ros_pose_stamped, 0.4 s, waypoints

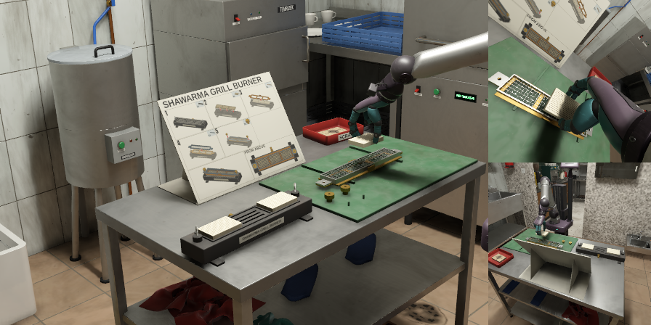R 525 174 117, 0 0 -100, 100 8 0, 51, tips 15 13 124, 23 80 125, 6 80 125, -10 42 56, -22 42 51. Base. Camera -731 1520 751, 75 -55 -36, -60 -80 -5
pose: {position: {x: 0.5254, y: 0.1741, z: 0.1169}, orientation: {x: -0.677, y: -0.736, z: -0.001, w: 0.002}}
gripper: {position: 0.0512}
thumb: {thumb_x: 0.0149, thumb_y: 0.0135, thumb_z: 0.1242}
index: {index_x: 0.0235, index_y: 0.0796, index_z: 0.1250}
middle: {middle_x: 0.0064, middle_y: 0.0797, middle_z: 0.1255}
ring: {ring_x: -0.0104, ring_y: 0.0423, ring_z: 0.0562}
little: {little_x: -0.0219, little_y: 0.0419, little_z: 0.0511}
base: {forward: 0.0000, left: 0.0000, turn_left: 0.000}

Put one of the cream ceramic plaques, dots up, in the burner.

pose: {position: {x: 0.5254, y: 0.1748, z: 0.1169}, orientation: {x: -0.677, y: -0.736, z: 0.000, w: 0.001}}
gripper: {position: 0.0362}
thumb: {thumb_x: 0.0153, thumb_y: 0.0278, thumb_z: 0.1223}
index: {index_x: 0.0228, index_y: 0.0717, index_z: 0.1241}
middle: {middle_x: 0.0062, middle_y: 0.0718, middle_z: 0.1239}
ring: {ring_x: -0.0102, ring_y: 0.0421, ring_z: 0.0563}
little: {little_x: -0.0212, little_y: 0.0410, little_z: 0.0517}
base: {forward: -0.0096, left: 0.0699, turn_left: -0.002}
